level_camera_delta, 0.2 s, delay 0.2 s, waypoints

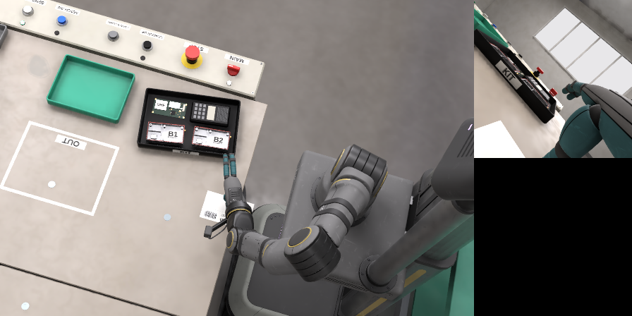R 147 1674 660, -5 85 53, -7 -53 84, 81, tips 12 -31 89, 18 110 89, 3 110 91. Camera 1708, 9 91 40, 99 -10 0

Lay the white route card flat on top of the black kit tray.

R508487485502500499500t500504505i500494505m500495505
